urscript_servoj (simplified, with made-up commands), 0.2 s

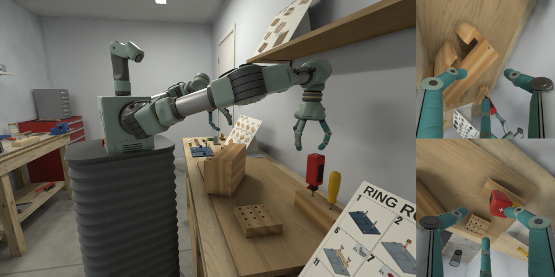R joints 120 52 -118 59 -114 121 -107, 534 -501 280, -3 1 -100, -36 -93 0, 75, tips 0 -45 146, 40 23 146, -39 23 146. L joints 104 12 -80 108 -131 98 91, 485 -91 305, 42 -32 -85, 87 43 26, 76, tips 0 46 146, 40 -23 147, -40 -23 147. Torso joints 405. Base. Camera -107 -914 462, 50 84 -22, 86 -51 -1
right: servoj([2.0995, 0.9144, -2.0576, 1.0368, -1.9876, 2.1118, -1.8595])
right: rq_move(120)
right: set_thumb([0.000, -0.045, 0.146])
right: set_index([0.040, 0.023, 0.146])
right: set_middle([-0.039, 0.023, 0.146])
left: servoj([1.8191, 0.2045, -1.3998, 1.8792, -2.2791, 1.7153, 1.5840])
left: rq_move(119)
left: set_thumb([0.000, 0.046, 0.146])
left: set_index([0.040, -0.023, 0.147])
left: set_middle([-0.040, -0.023, 0.147])
set_torso([0.405])
set_base([0.000, 0.000, 0.0000])

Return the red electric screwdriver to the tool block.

right: servoj([2.1902, 1.0251, -2.0319, 1.3745, -2.0149, 2.1531, -1.6469])
right: rq_move(119)
right: set_middle([-0.039, 0.024, 0.146])
left: servoj([1.8195, 0.2043, -1.4003, 1.8780, -2.2785, 1.7156, 1.5828])
left: set_index([0.039, -0.023, 0.147])
set_base([0.000, 0.000, 0.0001])
